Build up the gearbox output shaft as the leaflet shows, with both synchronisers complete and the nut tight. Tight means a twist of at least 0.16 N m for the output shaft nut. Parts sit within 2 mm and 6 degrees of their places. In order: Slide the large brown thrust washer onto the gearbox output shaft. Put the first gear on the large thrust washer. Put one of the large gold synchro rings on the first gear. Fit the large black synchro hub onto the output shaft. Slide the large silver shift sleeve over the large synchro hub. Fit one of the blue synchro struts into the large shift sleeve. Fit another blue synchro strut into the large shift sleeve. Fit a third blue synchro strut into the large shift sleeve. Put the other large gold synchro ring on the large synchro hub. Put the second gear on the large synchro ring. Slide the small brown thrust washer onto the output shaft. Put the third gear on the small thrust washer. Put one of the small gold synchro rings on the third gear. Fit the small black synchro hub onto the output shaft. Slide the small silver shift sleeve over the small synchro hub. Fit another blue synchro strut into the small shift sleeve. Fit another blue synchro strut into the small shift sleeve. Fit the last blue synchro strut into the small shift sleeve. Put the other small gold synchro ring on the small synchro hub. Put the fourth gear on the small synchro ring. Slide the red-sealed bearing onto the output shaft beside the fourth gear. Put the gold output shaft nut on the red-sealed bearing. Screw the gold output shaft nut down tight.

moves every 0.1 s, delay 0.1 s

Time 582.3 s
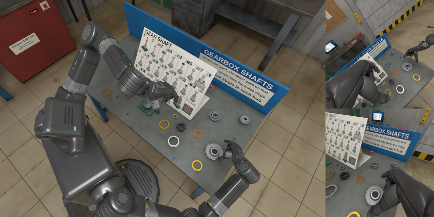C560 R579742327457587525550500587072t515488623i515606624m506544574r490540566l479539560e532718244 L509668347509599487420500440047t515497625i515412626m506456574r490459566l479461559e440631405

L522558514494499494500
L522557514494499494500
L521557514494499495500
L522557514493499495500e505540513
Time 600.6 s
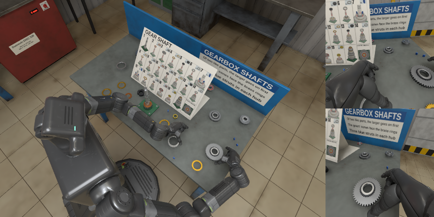C560 R586770329461586532564500577072t515488623i515606624m506544574r490540566l479539560e527727250 L539766356547585478457500410069t515512623i515399625m506457574r490459566l478461560e442730392

L556507477500513501500e539484472
L552508478500513501500e537483470
L546507480500511501500e536477473
L537505485501509501500e532474478
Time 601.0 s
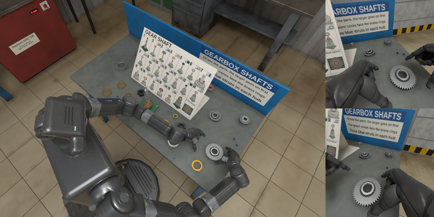C560 R586770329461586532564500577072t515488623i515606624m506544574r490540566l479539560e527726250 L561769346541586470441500419069t515512623i515399625m506457574r490459566l478461560e458722381

L527503490501506500500e524480481
L518502494500504500500
hold
L502499500
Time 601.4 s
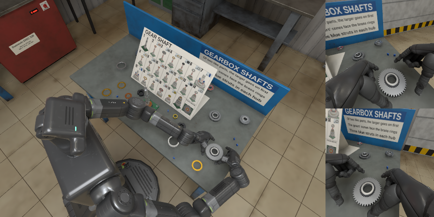C560 R586770329461586532564500577072t515488623i515606624m506544574r490540566l479539560e527727250 L569771343538587468436500423069t515512623i515399625m506457574r490459566l478461560e465716375

hold
hold
hold
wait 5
R497503504 L503503499
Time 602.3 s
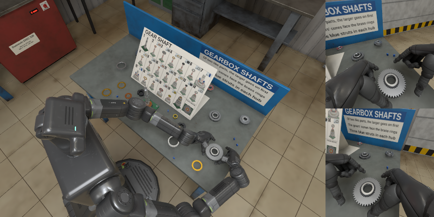C560 R586770329461586532564500577072t515488623i515606624m506544574r490540566l479539560e527727250 L569771343538587468436500423069t515512623i515399625m506457574r490459566l478461560e465716375

R494508508 L507508497
R492515512 L510514495
R493518511 L510518496
R495517508 L507517498
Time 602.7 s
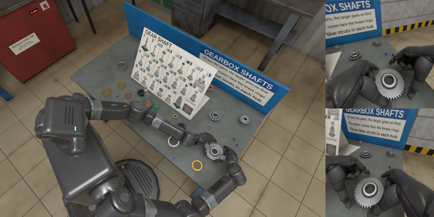C560 R584776333461586532564500577072t515488623i515606624m506544574r490540566l479539560e525729253 L574776342538587468436500423069t515512623i515399625m506457574r490459566l478461560e467717367

R496514504 L502514499
R498509501 L499509500
R498505501 L498506499i500495498
R499502501
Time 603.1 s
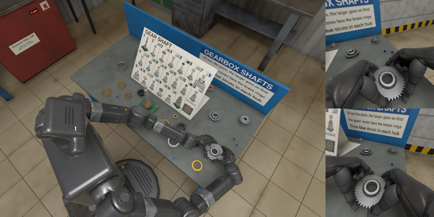C560 R583781334461586532564500577072t515488623i515606624m506544574r490540566l479539560e525730255 L574781342538587468436500423071t515512623i515397624m506457574r490459566l478461560e468717363

R499500500
L499499500i499496498
Rt500503501i500498501 Lt500492502i500499500
Rt500508501i500492501 Lt500490501i500500501
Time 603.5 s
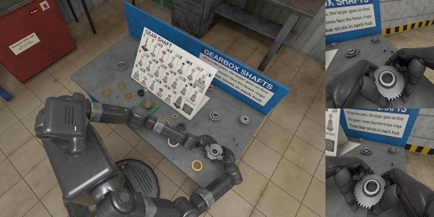C560 R584781334461586532564500577071t515488623i515605624m506544574r490540566l479539560e524730256 L575781341538587468436500423070t515511623i515395624m506457574r490459566l478461560e468717362

Rt500511501i500488501
Rt500504501i500495501l500500499 Lt500493502i500507502
Rt501516503i500483503m501500497r500500497l500500498 Lt500480504i500521505m500500497r500500498l501500498
Rt501530504i501471504l500500497 Lt501466503i501533504r500500497
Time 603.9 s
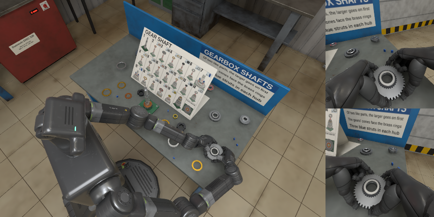C560 R584781334461586532564500577064t515493624i515600625m506544573r490540566l479539559e525730256 L575781342538587468436500423065t515508624i515398625m506457573r490459566l479461559e468717362

Rt502534503i502467503m500500497r500500497l501500497 Lt501461501i501534503m500500497l501500497
Rt502537501i502463501m500500497r500500497 Li502532503m500500497r500500497
Rm500500497r500500497l501501498 Lt501461502m500500497r500500497l500500498
Rm500500497r500500497l500500498 Li502530503m500500497r500500497l500500498
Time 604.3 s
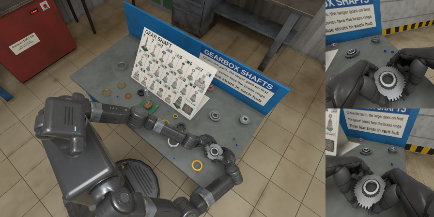C560 R584781334461587532564500577062t514494625i514598626m506544569r490540562l479539556e525729256 L575781342538587469436500423064t515508624i515401626m506457569r490459562l479461556e468717362

Ri502465501m500500497r500500497l500500498 Lm500500497r500500497l500500498
Rt502538501m500500497l500500498
R498498501m500500497r500501497l500501498 L499499498t503460502m500500497r500499497l500499498
R497496502 L499497497
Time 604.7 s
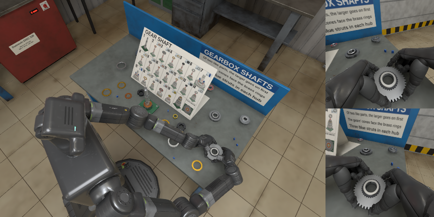C560 R584781334462587532564500577062t514493624i514597626m506544565r491540559l479540553e525730255 L575781342538587469436500423064t513508624i515402626m506457566r490459559l479460554e468717362

R496491503i503466501m500501498l500501498 L499492497
R496485504m500501498r499501499 L498486499i500528502m500499498r499499498l500499498
R491478508 L494478503500502499500
R482472514501502499500 L486472510499504499500t506461502m500499499r500499499e493494538
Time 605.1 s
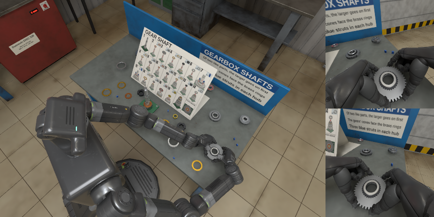C560 R583777334461587532565501576062t513494624i513597626m506545563r490542557l478541551e525729254 L574778343538587469436500423064t512508624i513403626m506456563r490458556l478459551e467717367

R472470520501504499500t504538501r500501499l500501499 L477470517499506500500e488491551
R466471524501506500500 L471471522499507500500e482490554
R464473526501506500500 L469473524499507500500e478492550
R464473527501506500500 L469473525499507500500e476491546
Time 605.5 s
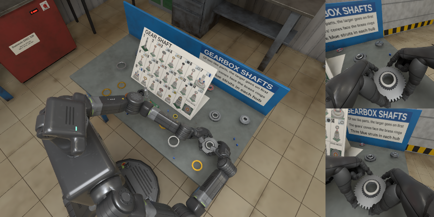C560 R572768342464587534570501571062t513494624i513598626m506545563r490542556l478542550e522732249 L563768351536587466431501428064t513508624i513403626m506455563r490458556l478459551e459715387

R464474527501506500500 L469474524499508500500e475489543
R464473527502506500500 L469473524499508500500e474486541
R463473527502506499500 L469473524499508500500e473485538
R463472528502506499500 L469473525499507500500e472484536
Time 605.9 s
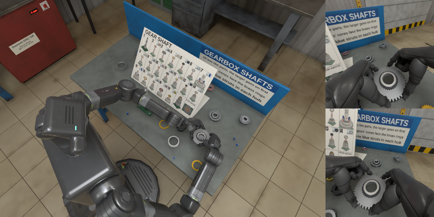C560 R559759352467587537576501565062t513494624i513598626m506545563r490542556l478542550e519735250 L551759361533587463424501435063t513508624i513403626m506455563r490458556l478459551e448710404

R463472528501506499500 L469473524499507500500e471482533
R464473528501506500500 L469473524499507500500e470480531
R464472528501506500500 L469473524499508500500
R464473527502506499500 L469474524499508501500t507460501i503526502r499499500
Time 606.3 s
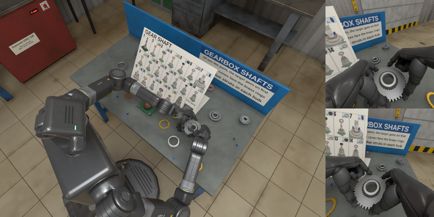C560 R545750362471587540582501557062t513494624i513597626m506545563r490542556l478542550e516738258 L538750372530587461419501441063t513508624i513403626m506455563r490458556l478459551e435704416

R463473527502506499500 L469474523499508501500
R464473527501506499500 L469473523499507500500
R463472527501506500500 L468473523499507500500
R463472527501506499500e500493534 L469473523499508500500e464474517
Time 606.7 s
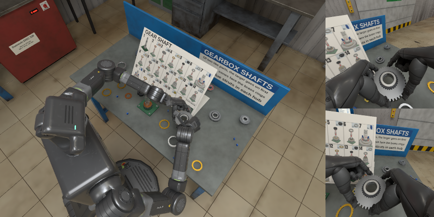C560 R532741372474587542587501550062t513494624i513597626m506545563r490542556l478542550e513739271 L526741383526587458414501449063t513507624i513403626m506455563r490457556l478459551e420696425

R464472527502506499500e511484530 L469473523499508500500
R464472527502506499500e519475529 L470473522499508500500
R464473526502506500500e514475534 L469474522499507501500
R465473526501506499500e501480539 L470473521499507500500
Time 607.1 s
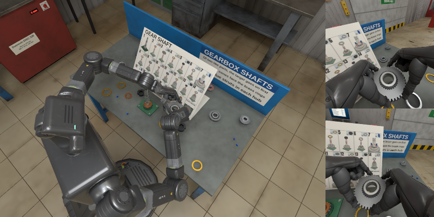C560 R518732382479587545591501542062t513494624i513597626m506545563r490542556l478542550e517732283 L513732393522587456410501457063t513507624i513403626m506455563r490457556l478459551e405687429

R465473526501506499500e490486544 L470474521499508500500
R464473526501506499500e486485544 L469474522499508500500
R463475527502506499500e493477542 L468476522499508501500
R463477527502506499500e501466540 L468478522500507501500
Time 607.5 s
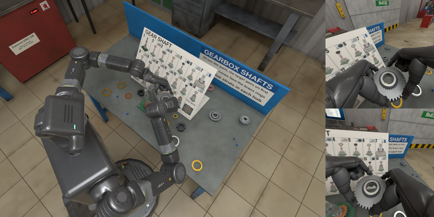C560 R504724392483587546594501533062t513494624i513597626m506545563r490542556l478542550e513725299 L500724404518587454406501465063t513507624i513403626m506455563r490457556l478459551e391681430

R463482528501506499500e502460539 L468482523500508501500
R462485528501506500500e497457539 L467486523499508500500
R461489529501506499500e491457538 L466491524499508500500
R460493529502506499500e486457538 L465495524499508501500
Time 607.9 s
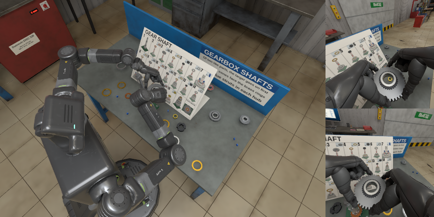C560 R490719402487587547597501525062t513494624i513597626m506545563r490542556l478542550e512710313 L487719415514587452403501474063t513507624i513403626m506455563r490457556l478459551e378679428

R463498527502506499500e483461534 L467499522499507501500
R469503523501505500500e482467528 L472505518499506501500
R479508516501503500500e486476519 L481510511500505501500
R490511508e494483510 L491512503
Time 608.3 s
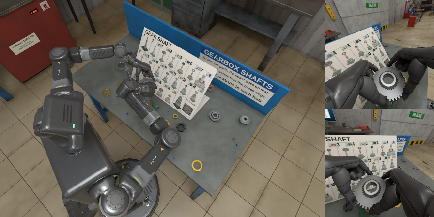C560 R477722412491587548598501518062t513494624i513597626m506545563r490542556l478542550e506697324 L475722424510587451402501481063t513507624i513403626m506455563r490457556l478459551e371679426

R497509502e499490504 L498510497
R500503500e500494502
hold
hold
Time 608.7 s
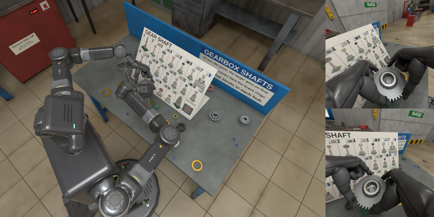C560 R477725412490587548598501517062t513494624i513597626m506545563r490542556l478542550e507695324 L475725424510587452402501482063t513507624i513403626m506455563r490457556l478459551e371680426

L499497495t505460501i502525502
R499497500 L500499495
R500503500e499498501 L500505494
R500512499e499500501 L501513494
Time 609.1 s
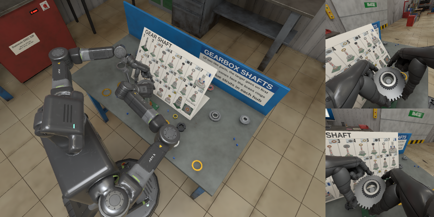C560 R477726412490587548598501518062t513494624i513597626m506545563r490542556l478542550e507695324 L475726424510587452402501482063t513507624i512403626m506455563r490457556l478459551e371680425

R500522499e497507500 L500523494
R500531500501500499500e495514498 L500532494
R499539500e493519498 L500540495
R500544500e491525496 L500546495
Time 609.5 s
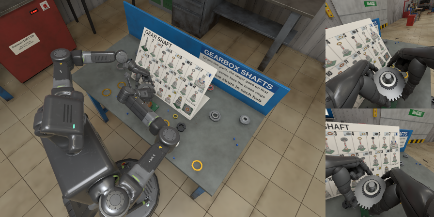C560 R477739412491587549598501517062t513494624i513597626m506545563r490542556l478542550e506700323 L475739424510587451402501482063t512507624i512403626m506455563r490457556l478459551e372683426

R500542500e489530494 L500544495
R500534500e487530493 L500535495
R499525500e488523495 L500526495
R499516500 L500518495
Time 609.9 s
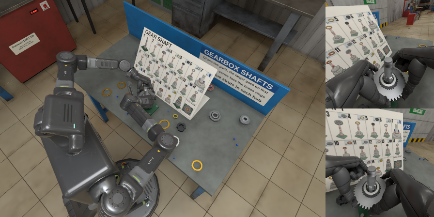C560 R477755412491587548598501517062t513494624i513597626m506545563r490542556l478542550e503711320 L475755424510587451402501482063t513507624i512403626m506455563r490457556l478459551e375688426

R499509501 L500511495
R499506501e493508499 L500507495
R499504501e492510498 L500505495
R500503501e493510498 L500504495
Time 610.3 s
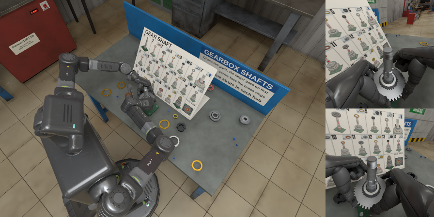C560 R477759412491587548598501517062t513494624i513597626m506545563r490542556l478542550e501715318 L475759424510587452402501482063t513507624i512403626m506455563r490457556l478459551e376689426

Re495505500 L500502495
hold
R499496501
L500497495
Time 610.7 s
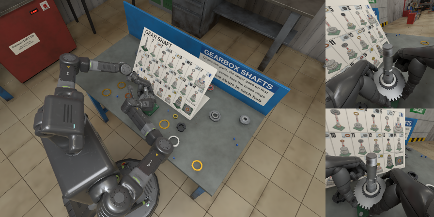C560 R477761412491587548598501517062t513494624i513597626m506545563r490542556l478542550e500717318 L475760424510587452402501482062t513507624i512403626m506455563r490457556l478459551e377690426

hold
R499500501 L500502495
R499508501 L500510495
R499515501 L500516495
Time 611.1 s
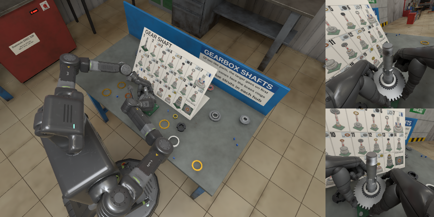C560 R477763412491587548598501517062t513494624i513597626m506545563r490542556l478542550e500718317 L475762424510587452402501482063t513507624i512403626m506455563r490457556l478459551e377691426

R499516501 L500517495
R499513501e491510498 L500515495
R499508501e490510497 L500510495
R499504501t502520502i502483502e492508498 L500505495t503480503i502512503
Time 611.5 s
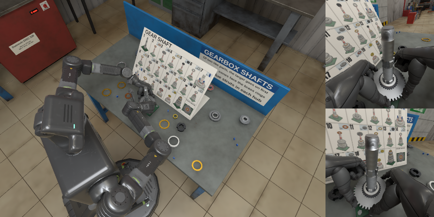C560 R477769412491587548599501517062t513494624i513597626m506545563r490542556l478542550e497722316 L475769424510587452402501482062t513506624i512403626m506455563r490457556l478459551e379694426

Rt499500500i501500500 Lt500501500i500499500
Rt500499500i500501500 Lt500501500
Rt500499500i500501500 L500498496t500501500i500499500
Rt502499500i501500500 Lt501500500i501499500
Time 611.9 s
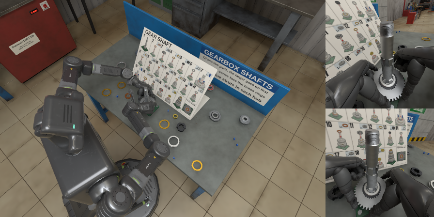C560 R477770412491587549598500517067t511491624i512601625m506545563r490542556l478542550e496723316 L475770423509587451402500482066t512509624i511400625m506455563r490457556l478459551e379694426

R500498499i501500500 Lt501500500
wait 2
Lt501499500i500501500
hold
L501499498t501499500i500502500
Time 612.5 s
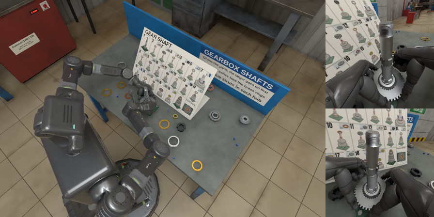C560 R477770412491587549598500517068t512490623i513600625m506545563r490542556l478542550e496723316 L475770423509587451402500482067t512510623i512399625m506455563r490457556l478459551e379695426

Rt501501500
Rt502501500 L501498498t502499501i501502500
Ri501502499 L500498498
Lt502498501i501503501
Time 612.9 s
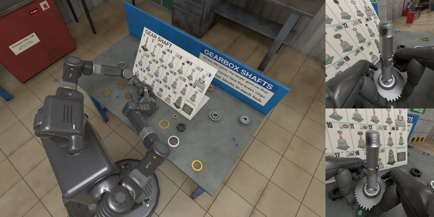C560 R477770412491587549598500517067t513490623i513600625m506545563r490542556l478542550e496723316 L475770423509587451402500482068t512511623i512400624m506455563r490457556l478459551e380695426

Lt502497501i501506501
Lt501496501i501508502
Ri500502499 Li501510502
Lt501495501i501513502
hold
Rt501502501i500502499 Lt501494501
Rt501503501 Lt501493502i502512502
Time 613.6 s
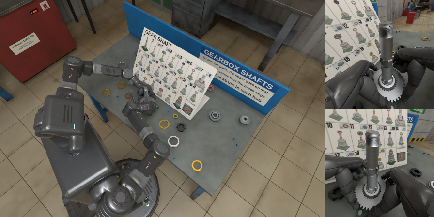C560 R477770412491587549598500518068t513490623i513600625m506545563r490542556l478542550e496723316 L475770423509587451402500482067t513511623i512403625m506455563r490457556l478459551e380695426

Lt502492502
Rt500504501 Lt502491502
Ri500502499 Lt502490502
Rt500504501i500503499 Lt502489503
Rt501505500i500504498 Lt501490502
Rt501504500i500504498 Lt501491502
Lt501492502
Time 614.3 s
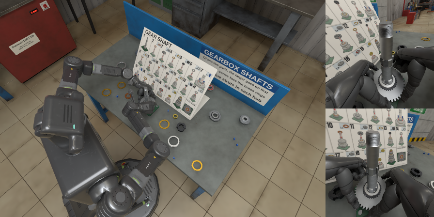C560 R477770412491587549598500518066t513492623i513602625m506545563r490542556l478542550e496723316 L475770423509587451402500482066t513510623i512402625m506455563r490457556l478459551e380695426

Lt501493501
Ri500504498 Lt500494501
hold
Ri501504498 Lt500495501
Ri501504498
R501499499
Ri500504498
Ri500504498
Ri500504498
R501497498i500504498 L499497499
R502492496t502502501i500504498 L498492502
R503488491i500504498 L497487507
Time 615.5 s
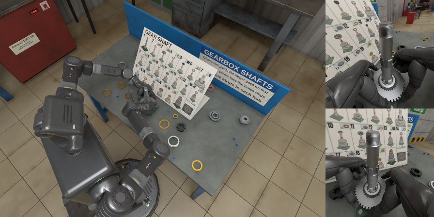C560 R477769412491587549598500518066t513492623i513603624m506545563r490542556l478542550e497723315 L475769423509587451402500482065t513510623i512403625m506455563r490457556l478459551e379694426

R504488480i499500500 L496487518
R505491469t500499500i500499500m500499503r500499502l500499501 L494492528t500500501
R508492462t500496500i501500500m500499506r500497503l501498505e524505476 L493494533t501504500i500491499m500501504r500501502l500501502
R513490463i502501500r500498506l500499504e526502475 L491496529t502494500i501493499m500501511r501503510l501502509
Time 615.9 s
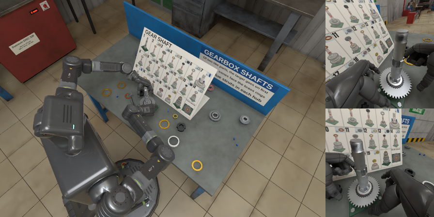C560 R479765401491587549598500517065t514492624i513602625m506544566r490541558l478541552e504725309 L473766433509587451402500482059t513508624i514412627m506456564r490457557l478459551e380694426

R522483470m500500506r500499504l501498504e528496478 L490497521500503500500t502488500i501499497l501502508
R531476478t501499500i501501500m500500506r500500503l501499504e528491480 L489499513500508500500t501489498i501507492
R540468482r500500502l501499504e531485480 L485499508500514500500t500492495i500503497
R544464484r500500502e531481479 L479500507500518500500t500496494i500502495m500500501
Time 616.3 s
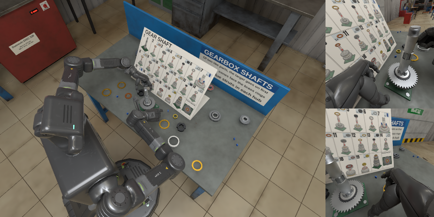C560 R491756392491587549598500518069t515490624i515604624m506543573r490540563l479539558e516721300 L467765440504587450400500492045t515495622i515414621m506456574r491460566l479461559e382695426

R547462484r500500502e531479478 L473501505500523500500t500495500i500503500
R547462484r500500502l500500501e529478477 L468501505500526500500t501488502i502514496m500500498r499499498l500500498
R547463484r500500502e526478477 L465502504500528500500t499500499i500499499m499500500r499500500l500500501
R547462484e524477477 L464502504500528500500t497503496m500500501l500500501
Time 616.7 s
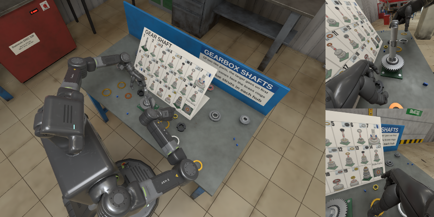C560 R510741386491587549598500518069t515490624i515604624m506544574r490540565l479539559e529713290 L455766442487587452404501527032t516486622i516422618m506456573r490460565l479461559e386697427

R546462484e522477476 L464502504500528501500t498506496m500500501r500500501
R546462484e519477477 L463501504500529501500t501502498
R545463485e516477478 L464501503500529501500
R544465485e514478479 L463502503500529501500t501500500
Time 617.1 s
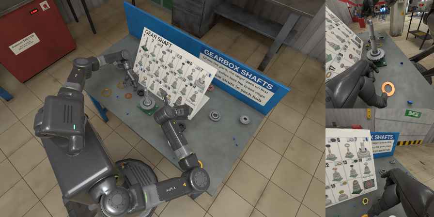C560 R529726380491587549598500518069t515490624i515604624m506544574r490540566l479539559e537703280 L439768445469586460421501562041t515492618i515414619m506456574r490460566l479461560e392698427

R536471487 L464502503500529501500
R529476489 L462503503500529501500
R520482492 L462502502500529501500
R514488494 L462502502500529501500
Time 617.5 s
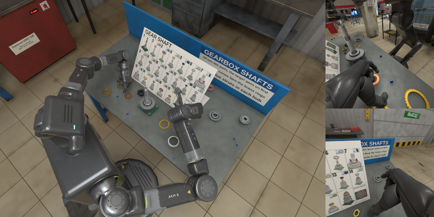C560 R542717377491587549598500518069t515490624i515604624m506544574r490540566l479539559e540698274 L424769447456586475452500588041t515492618i515414619m506456574r490460566l479461560e394698427

R506494497 L464502502500528500500
R502497498 L465502503500526500500e489492502
L470501502500522501500
L476500501500518501500
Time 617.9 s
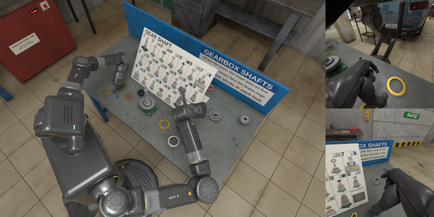C560 R543715376491587549598500518069t515490624i515604624m506544574r490540566l479539559e541697274 L410770448449586492486500599041t515492618i515414619m506456574r490460566l479461560e389695427

L483500500500513500500
L489500500500508500500
L494499499500504500500
hold
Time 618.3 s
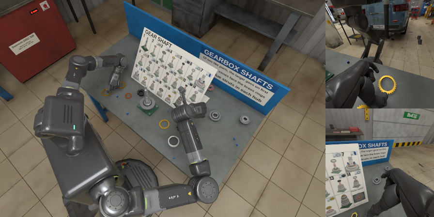C560 R543715376491587549598500518069t515490624i515604624m506544574r490540566l479539559e541697274 L405771449449586499499501600041t515492618i515414619m506456574r490460566l479461560e386694427

hold
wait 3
R500499497
R501500497
hold
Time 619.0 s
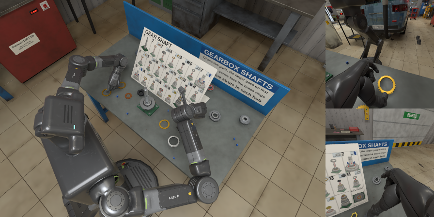C560 R543715376491587549598500518069t515490624i515604624m506544574r490540566l479539559e541697273 L404771449449586499499501600041t515492618i515414619m506456574r490460566l479461560e386694427

hold
hold
L495504498
L490509496
L486515495
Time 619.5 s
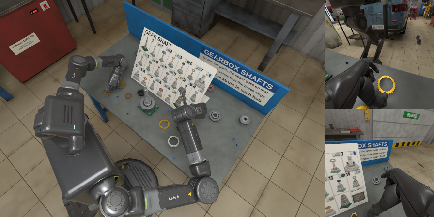C560 R544716376491587549598500518069t515490624i515604624m506544574r490540566l479539559e541697273 L403773449449586499499501600041t515492618i515414619m506456574r490460566l479461560e385695427

L486518495
L490519496
L495515498
L499511499
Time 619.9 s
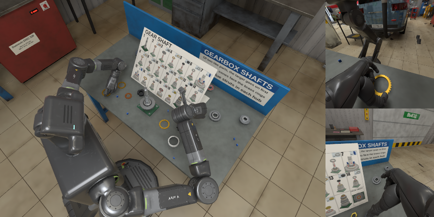C560 R543716376491587549598500518069t515490624i515604624m506544574r490540566l479539559e541697273 L399780447449586499499501600041t515492618i515414619m506456574r490460566l479461560e385698426

L500507499t500498497i500503496
L500504498t501492489i501508489
L500502498t501494496i501508495
L500501499t499498503i500503504m500500499r500500499l500500499
